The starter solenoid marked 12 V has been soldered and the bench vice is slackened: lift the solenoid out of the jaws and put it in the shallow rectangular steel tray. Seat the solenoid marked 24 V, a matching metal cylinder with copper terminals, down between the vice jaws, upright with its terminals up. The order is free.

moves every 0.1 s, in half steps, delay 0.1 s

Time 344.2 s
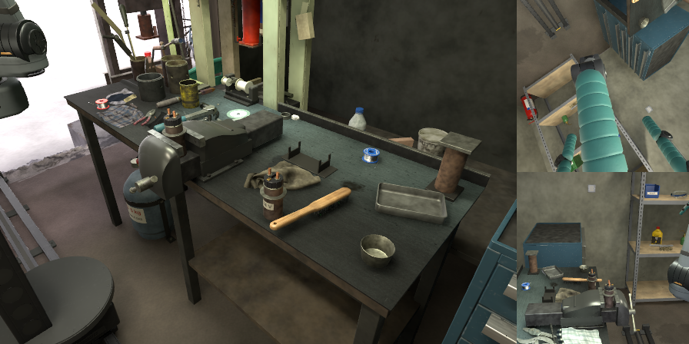C533 R384529380563567461552501585128e345480467

hold
R505504504502498501500
R524520521502492507500
R555546550502478517500
R585572587503464528500
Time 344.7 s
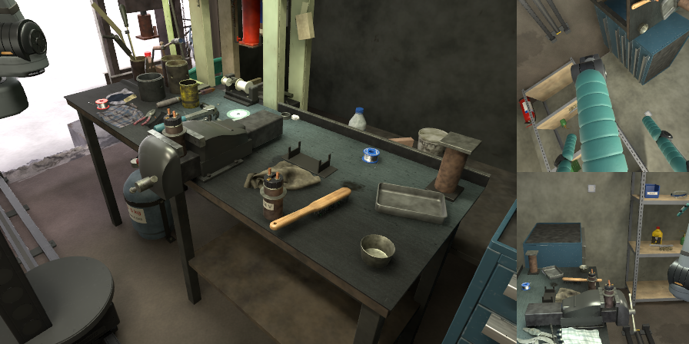C533 R388532383562570465548502588128e345480468

R605594623500452538500
R611604653494438546500
R606604679485426549500
R596596695476420547500
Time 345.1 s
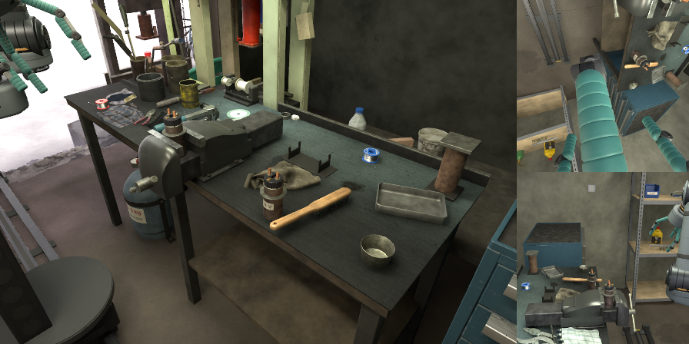C533 R410553411548586486507512599128e352481474

R583584699471416541500
R569566694467414533500
R555552680466418524500
R539538658470428515500
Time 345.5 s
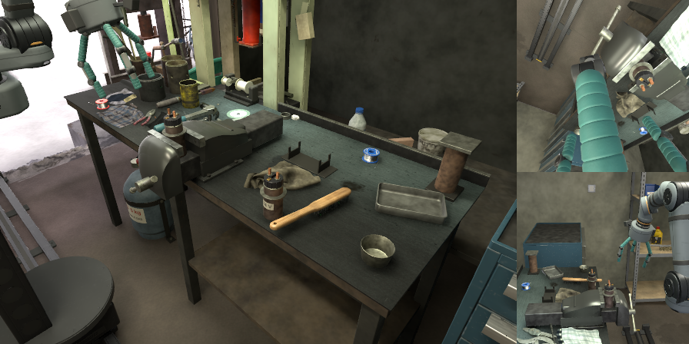C533 R428570453529595488443527577128e359482491

R527526628478444508500
R516514584488462503500
R508506539494482501500
R501502508
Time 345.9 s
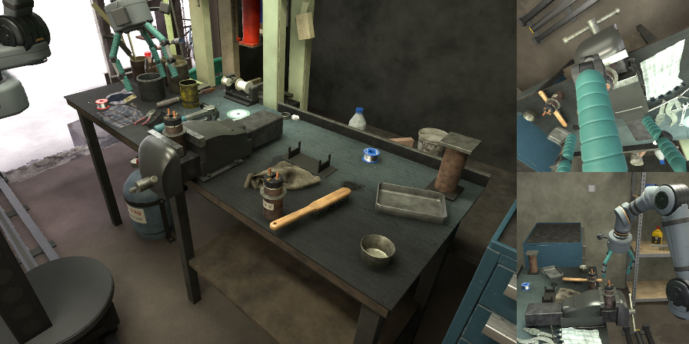C533 R433575477528595484417532546128e360483504

hold
hold
hold
hold
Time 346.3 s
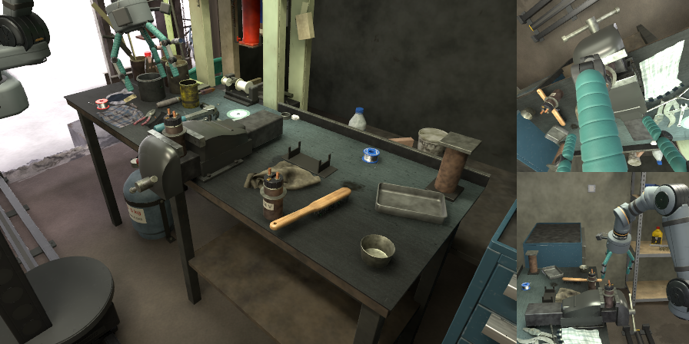C533 R433575478528595484417532546128e360483505

R504516498500500500460
R508536496500500500460
R512556494500500500460
R516568492501500498460
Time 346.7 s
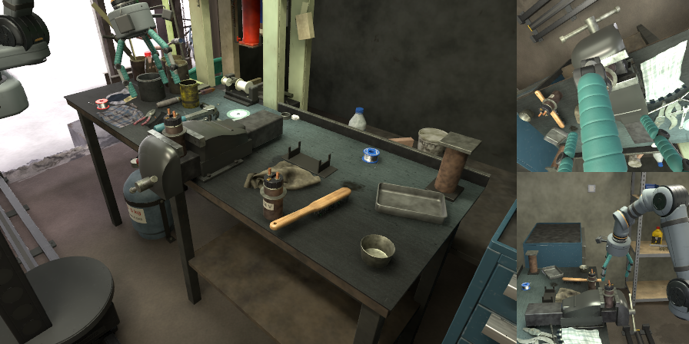C533 R434580477528595484417532546119e362484504

R517574491501500498460
R517572491500500500466e548524481
R515560494
R512544494
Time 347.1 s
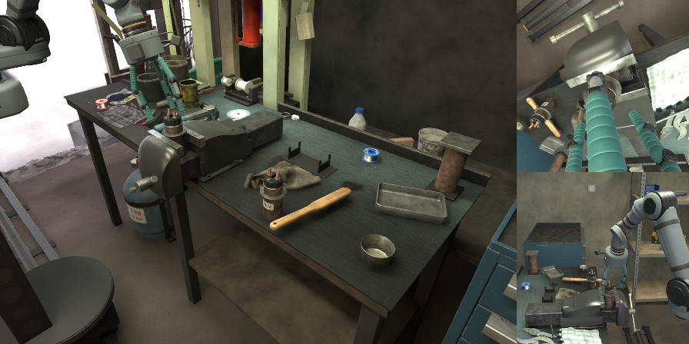C533 R438596475527595484417532546083e371490501

R509530495
R507522495
R504514498
hold
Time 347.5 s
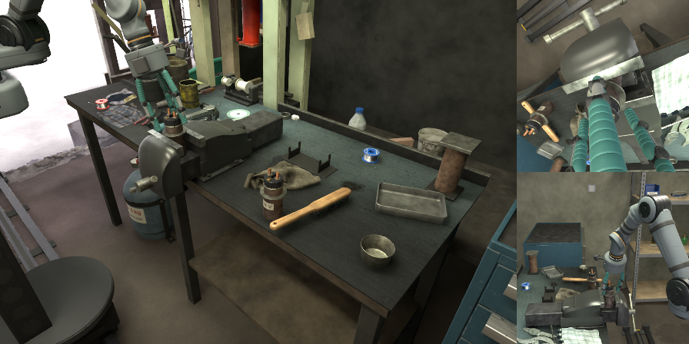C533 R440602474528595484417532546072e377493499

hold
hold
R501500498501502498460
R501500498501502498460
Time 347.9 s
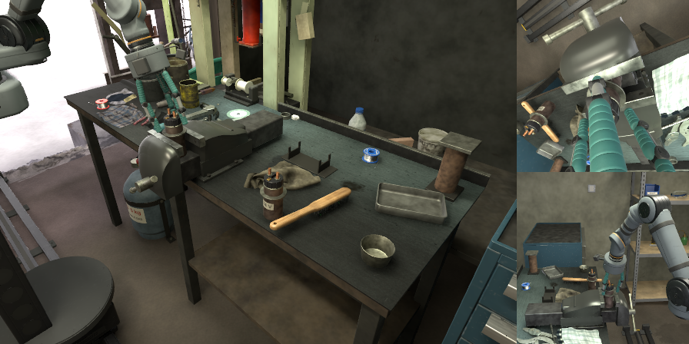C533 R440602474528595484417532546072e377494499

R500500500500500500460
R500500500499500502460
R500500500500500500460
R499500502500500500460
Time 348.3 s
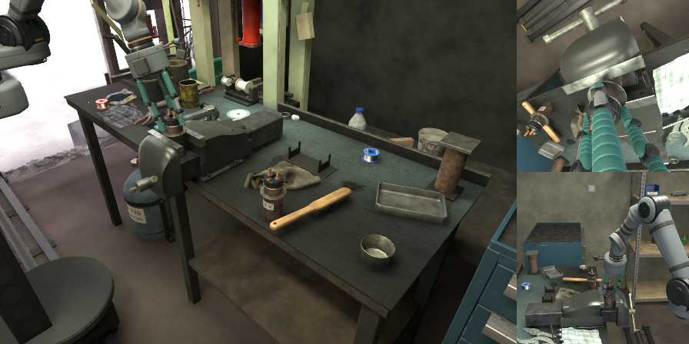C533 R440602474528595484418532547051e377494499

R499500502500500500490
R499498502500500500490
R499484502500500500490
R500464500
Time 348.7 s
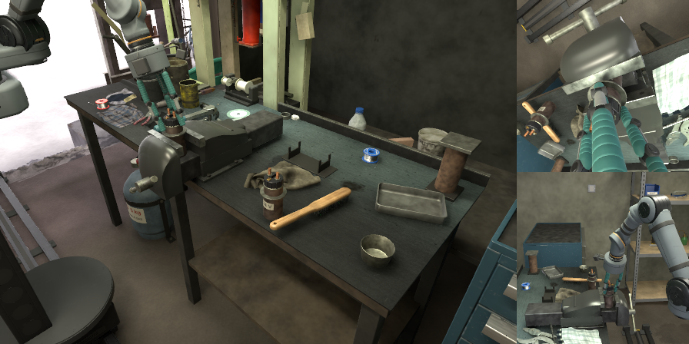C533 R440602474528595484418532547050e377494499

R502438497
R501422498
R504418501
R513424505500498497500
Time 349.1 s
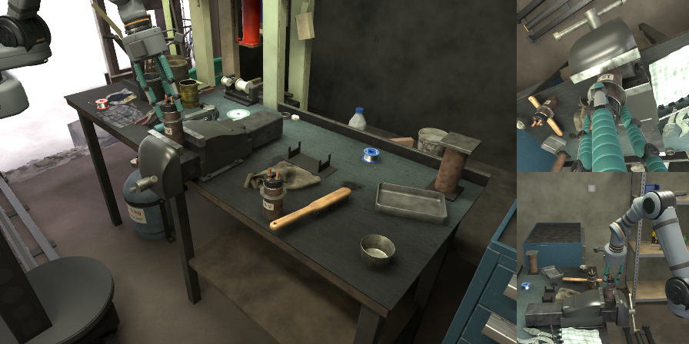C533 R440590474527595485417531547050e373489500

R539438515500492497500
R566452526498486499500
R587472535498478499500
R599488539501472496500
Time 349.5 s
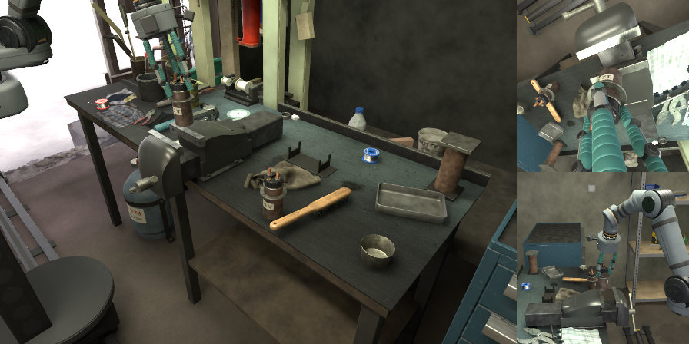C533 R450578478527595486414530541050e374488500

R599494539501468496500
R596492540501468496500
R589494539501470496500
R580494534501474496500
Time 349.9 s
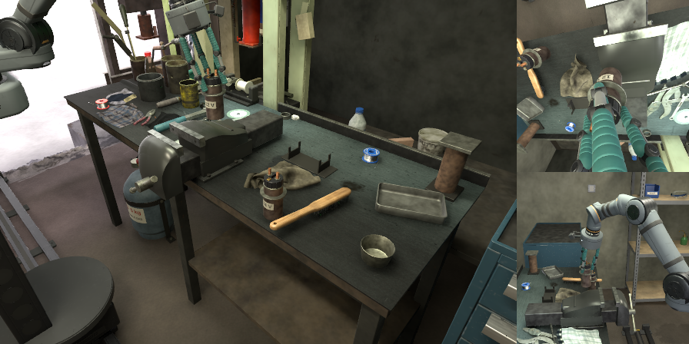C533 R471578487529595493407530520050e389497498

R560494524501480496500
R540492514501488496500
R518490506501494496500
hold
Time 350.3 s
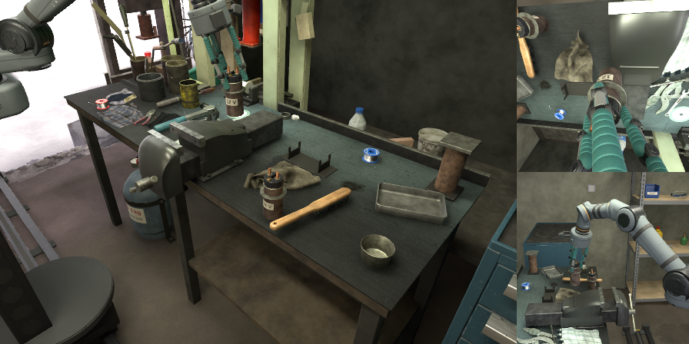C533 R483579492531595498405531508050e400506496

hold
R498494499
hold
hold
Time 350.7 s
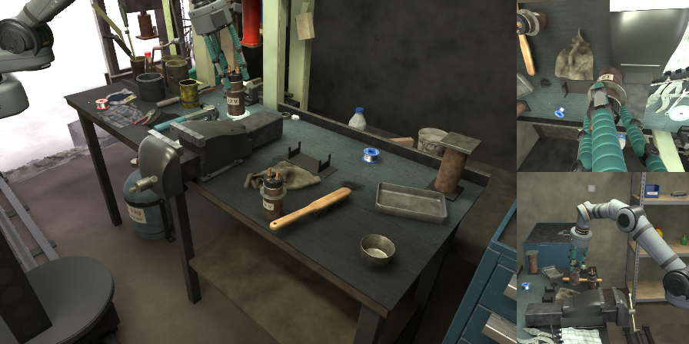C533 R483578492532595498406532508050e400506496

hold
hold
R496492499
hold
hold
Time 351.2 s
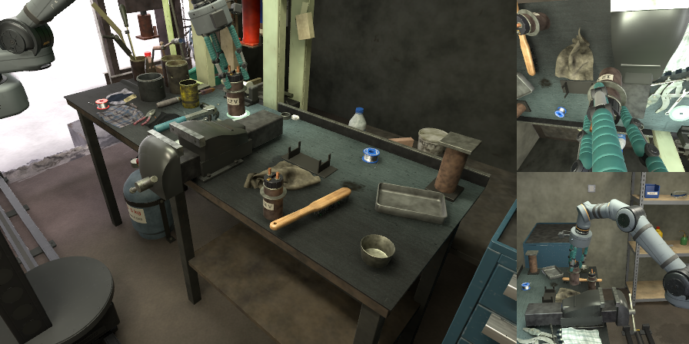C533 R483578492532595498406532508050e400506496

hold
B500499500
B500496502
B500492504
B500487506
